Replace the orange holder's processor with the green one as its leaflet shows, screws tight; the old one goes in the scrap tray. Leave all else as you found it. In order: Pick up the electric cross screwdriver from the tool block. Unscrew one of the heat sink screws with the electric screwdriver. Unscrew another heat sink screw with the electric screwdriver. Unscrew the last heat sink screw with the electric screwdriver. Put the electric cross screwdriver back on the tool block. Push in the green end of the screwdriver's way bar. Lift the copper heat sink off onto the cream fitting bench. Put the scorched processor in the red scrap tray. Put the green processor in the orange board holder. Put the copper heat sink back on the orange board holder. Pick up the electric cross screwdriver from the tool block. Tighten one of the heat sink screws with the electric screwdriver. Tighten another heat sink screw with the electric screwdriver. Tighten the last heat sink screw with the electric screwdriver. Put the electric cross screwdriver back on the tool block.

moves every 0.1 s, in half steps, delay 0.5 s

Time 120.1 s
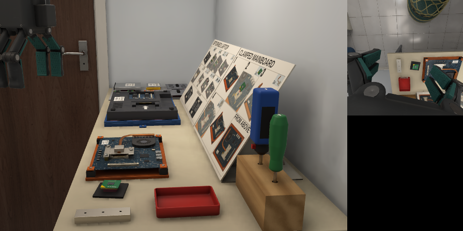C515 R437528414500600500524500597112e332458357

hold
B504500500
B516500500
B530500500
B542500500
B551500500
B556500500
B557500500
B553500501
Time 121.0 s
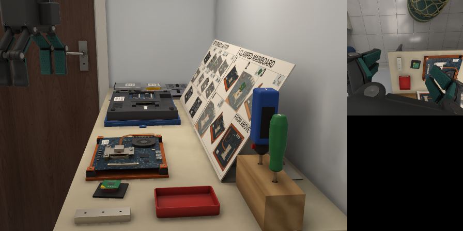C515 R444527413501600500524500597112e339458356

B544500501
B532500500
B518500500
hold
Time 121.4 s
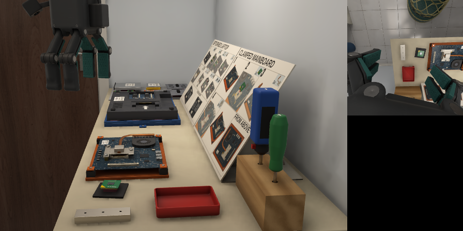C515 R467528407500600500524500597112e362458350

hold
R498498502
hold
hold
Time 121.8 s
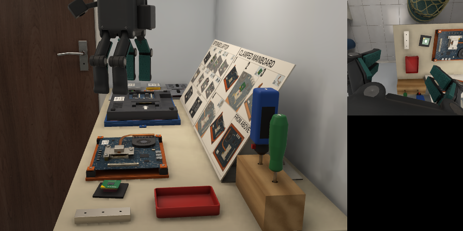C515 R481528404500600500524500597112e376458347

hold
R508498506500506500500
R521498511500514500492
R537496518500522500500
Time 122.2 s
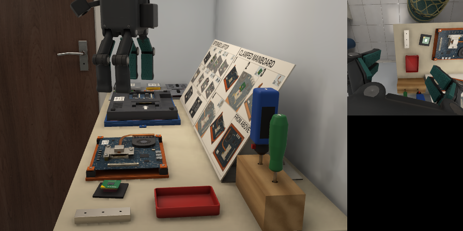C515 R481528404500600500524500597112e376458347

R547494522500530500485
R555494525500536500500
R561494527500538500479e547492554
R561492529500538500500e547496554
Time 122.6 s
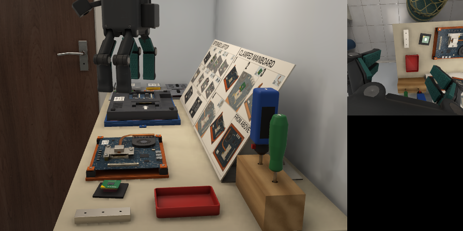C515 R483528405500600500528500596112e377457349

R561492527500540498490e545496556
R559492527500540498500e545498556
R559492529498538498494e545500558
R561494529498538500500
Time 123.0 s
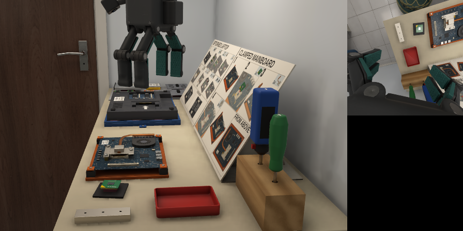C515 R494526411499600500552500585094e386454361

R561494529500538500494
R561492529500538498500
R561492527500538498496
R569496531500538498500
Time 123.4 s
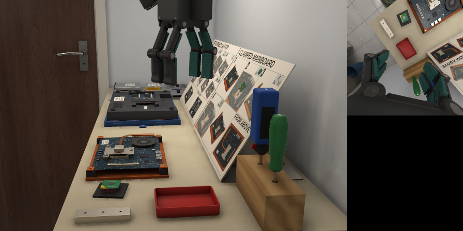C515 R507524417500600500575500566078e396454374

R576500534500538498500e563534559
R582506538500536498500e571544562
R582508538500532498500e573552564
R566506533500524498500e559546553
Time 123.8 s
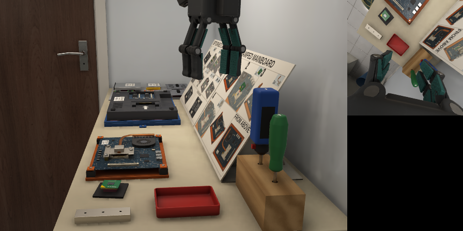C515 R521523423499600500591501541067e407456387

R545506520500516500500e540536536
R520502509e519518517
R506500502e504504502
R500498500498500498500e498498498
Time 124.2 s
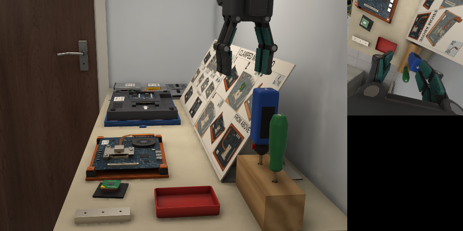C515 R538523431500600500599500515067e422466402

R500500500e498498498
Re498500500
hold
hold
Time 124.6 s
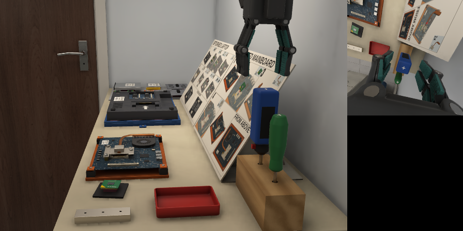C515 R544524434499600500600501508067e427471407

R500510490
R503526480500500500497
R503542474
R503554476500502502495
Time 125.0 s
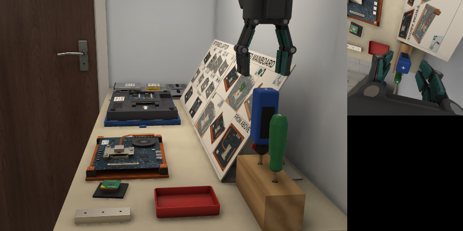C515 R544524434500600500600500508067e427471407

R501560484
R500562494500500500497
R500550500
R500536502e505508488
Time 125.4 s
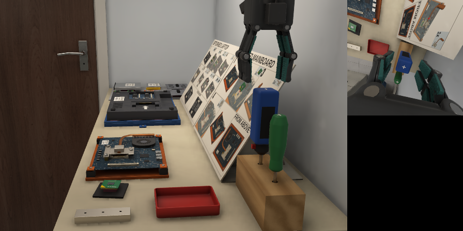C515 R545529431500600500600500508064e427471404

R500520502e502504490
Re500500496
R498498500
R498498500500500500481
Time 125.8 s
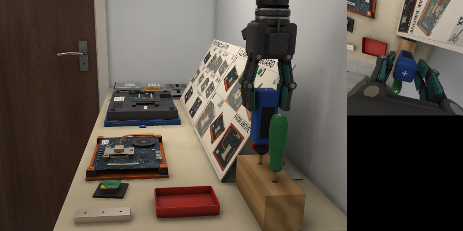C515 R545542428499600500600501508057e429473402

R500500500
hold
hold
hold
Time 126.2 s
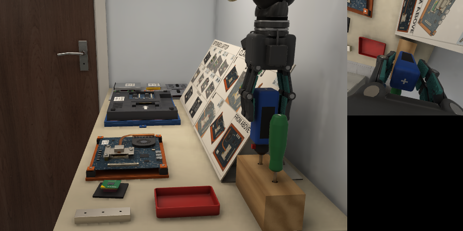C515 R545545429499600500600501508057e429474401

R500500500500500500494
hold
hold
R498488500500494500500
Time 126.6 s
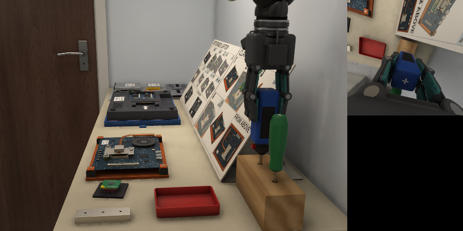C515 R545545429499600499600501507042e429474401

R498476500500488500500
R498456500502480500500
R498444500502474500500
R500438500500470498500
R500436500500470498500
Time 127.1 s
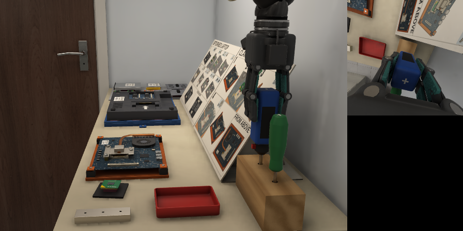C515 R545544429499600499600501508042e429474401

R498436500500470500500
R496440502500470500500
R483450511500468500500e490492494
R467460520500466500500
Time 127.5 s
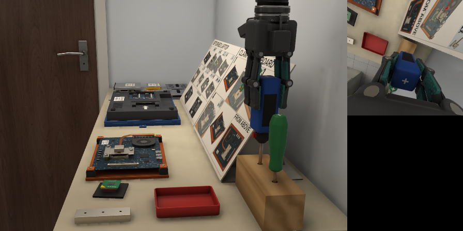C515 R545535428499600500597501524042e428472400

R444476533500466500500
R424490548500464500500
R413496554500462500500e441452473
R411498556502462500500e445460471
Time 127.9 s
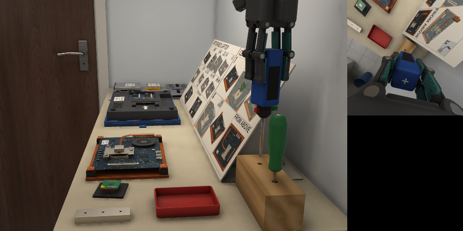C515 R544522429500600500589500546042e427471400

R413498554502462502500e449464475
R413498556500462502500e453468480
R413498556500462502500e457472480
R413498554502462502500e459476480
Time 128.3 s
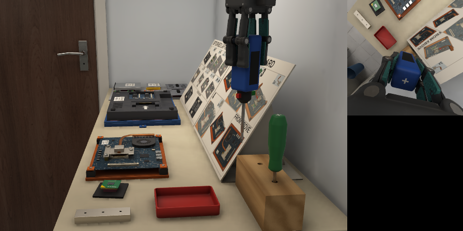C515 R531519437500600500573500569042e416461395

R415498552502462502500e461480480
R413498554500462502500e465484484
R413498556500462500500e469484484
R415500556500462500500e473486487
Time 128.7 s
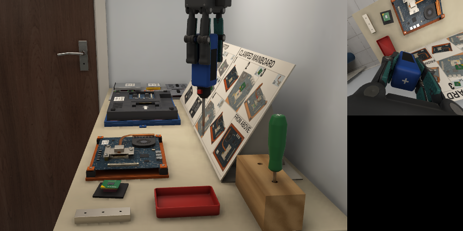C515 R511519448500600500550500587042e405454390

R419506550502464502500
R430516545502470502500
R452530530500480502500
R473540519500488502500
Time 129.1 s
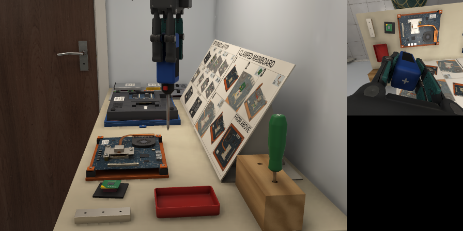C515 R493519460500600500523500597042e396450387

R490540509e514510493
R496534502500498500500
R498518500
R498506502
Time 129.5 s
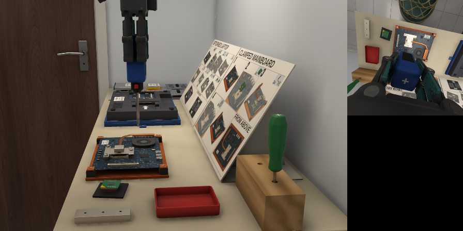C515 R476522470501600500498500600042e392447385

hold
hold
hold
hold
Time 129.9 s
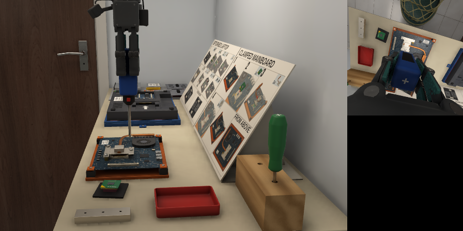C515 R474530471500600500494500600042e394449384

R502506500
R504516500500500502500
R504520500500502502500
R504518500
R500514500
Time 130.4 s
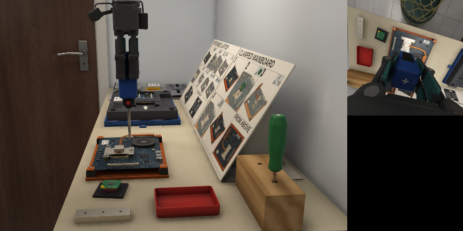C515 R474531471500600500494500600042e394449384

R500514500
R500512500
R498514500
hold
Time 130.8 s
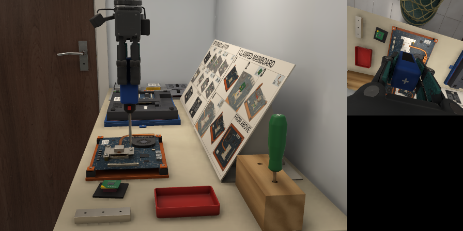C515 R475535471499600500495500600042e396450385

R500512500
hold
hold
hold
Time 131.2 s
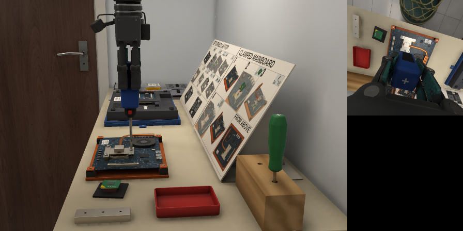C515 R474537471500600501495499600042e396450385

hold
hold
hold
hold
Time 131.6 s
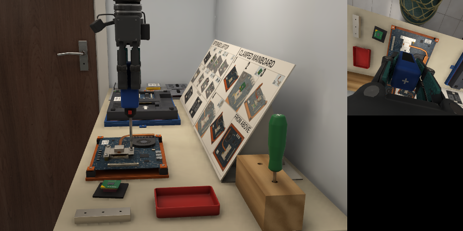C515 R475536471500600501495499600042e396450385

hold
hold
hold
hold
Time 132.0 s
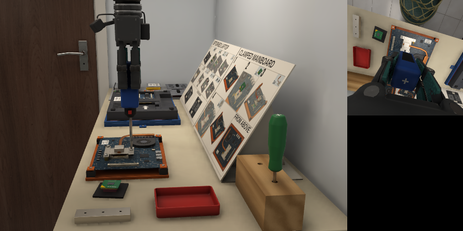C515 R475536471500600500495500600042e396450385

hold
hold
hold
hold
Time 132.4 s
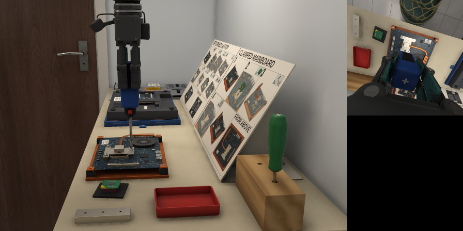C515 R474536471500600500495500600042e396450385

hold
hold
hold
hold
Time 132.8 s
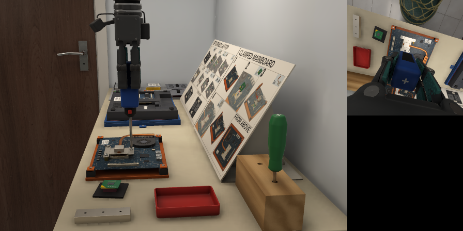C515 R474536471500600500495500600042e396450385

hold
hold
R500514500
hold
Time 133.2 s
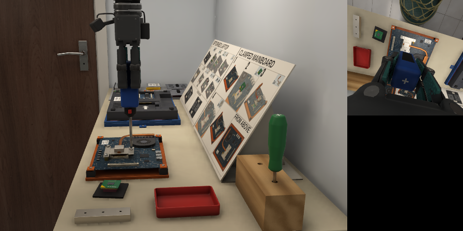C515 R474536471500600500495500600042e396450385

hold
hold
hold
hold
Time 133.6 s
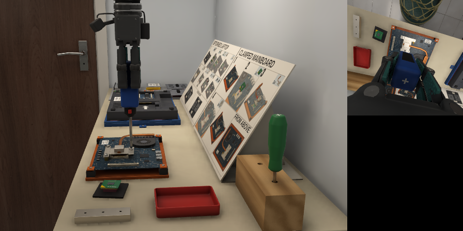C515 R474536471500600500495500600042e396450385

R500512500
R500508500
R500500500e504506494
R500492500e502504494
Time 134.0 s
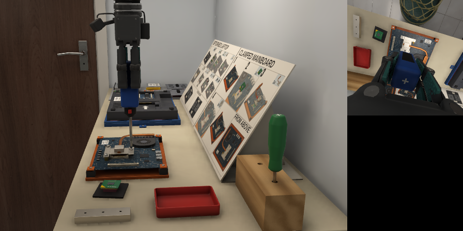C515 R474536471500600500495500600042e396450385

R498480500
R494468502
R490466505
R473478513
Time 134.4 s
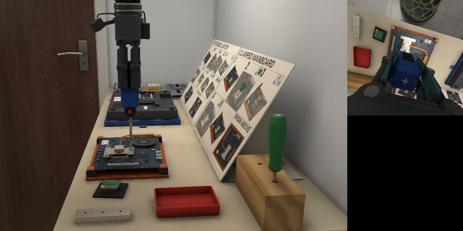C515 R475536471500600500495500600042e397450385

R457494520
R447500523e478488501
R449500523
R459500518
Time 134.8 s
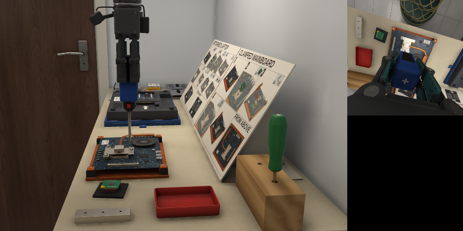C515 R473531472499600500495500600042e395449385

R469500514
R482498507
R494498502
hold
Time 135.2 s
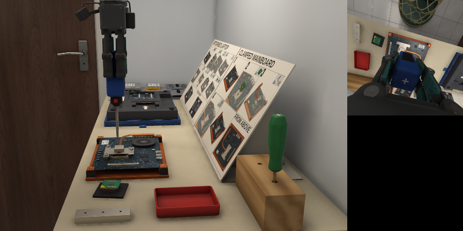C515 R463530476500600500495500600042e389446386

hold
hold
hold
R500508500
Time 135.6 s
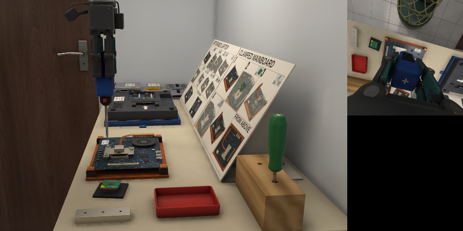C515 R459530478499600500495500600042e387445386

R500518500
R500520502
R500516502
R498514500
R500512500
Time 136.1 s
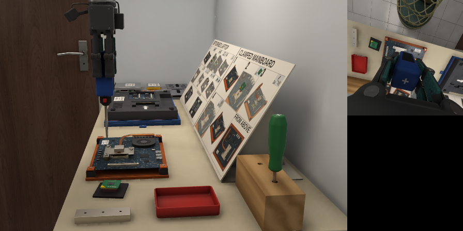C515 R459531478499600500495500600042e388445386

R500512500e510506495
R500516500e510506495
R500518500e506506496
R500518500502500502500e506506498
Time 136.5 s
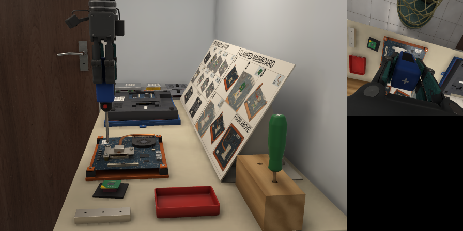C515 R459535478499600500495500600042e389445387

hold
hold
hold
hold
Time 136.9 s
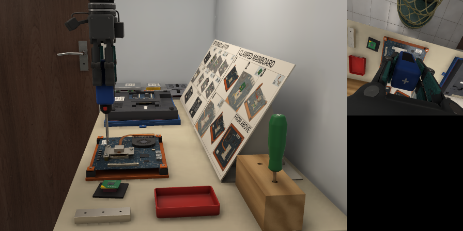C515 R459536478500600500495500600042e389445386

hold
hold
hold
hold
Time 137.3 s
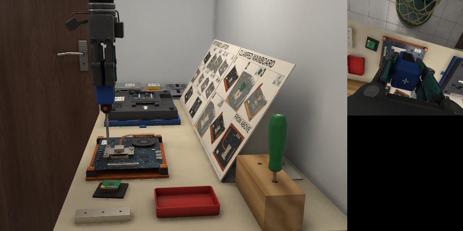C515 R459536478499600501495499600042e389446386

hold
hold
hold
hold
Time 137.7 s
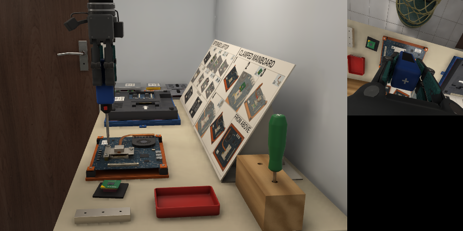C515 R459536478499600501495499600042e389446385

hold
hold
hold
hold
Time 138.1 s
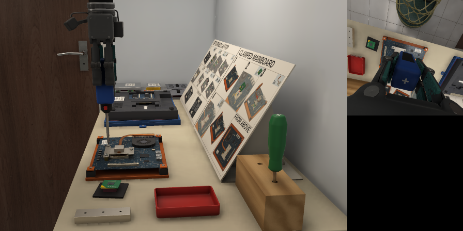C515 R459535478499600501495499600042e389446385

hold
hold
hold
hold
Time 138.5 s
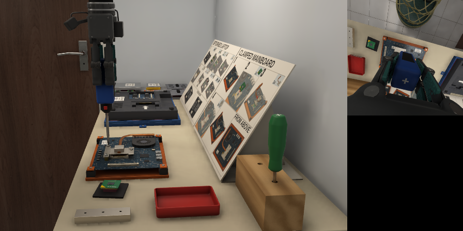C515 R459535478499600501495499600042e389446385

hold
R500514500
hold
hold
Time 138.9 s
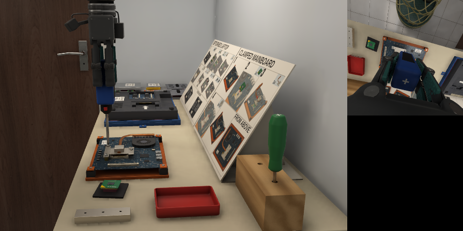C515 R459536478500600501495499600042e389446385

hold
hold
hold
hold
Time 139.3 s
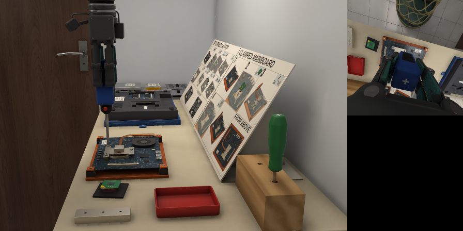C515 R459536478500600501495499600042e389446386

hold
hold
R500512500
R500506500
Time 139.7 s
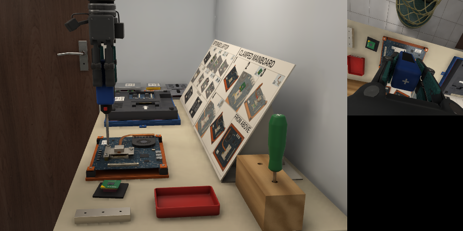C515 R459536478500600501495499600042e389446386

R500498500
R500484500
R500472498
R499468486
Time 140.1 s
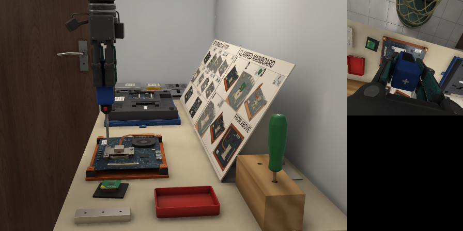C515 R459536478500600501495499600042e389446386

R499474470
R502486450e488506459
R505498440e489510449
R505502444e488510457
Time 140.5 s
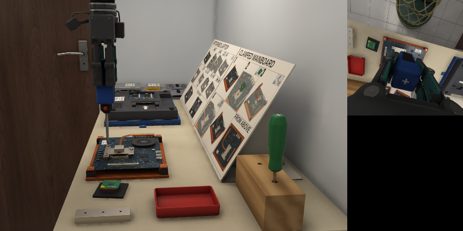C515 R459534478499600501495499600042e388445386

R502500458e490506469
R501498480
hold
R500500500
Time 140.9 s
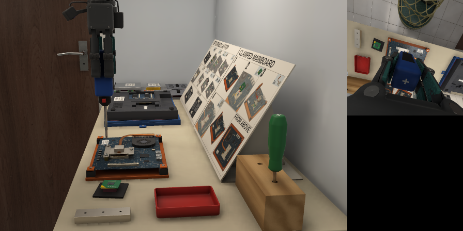C515 R459530470499600500495499600042e385446378

hold
hold
R500508502500496500500
R500518504502494500500
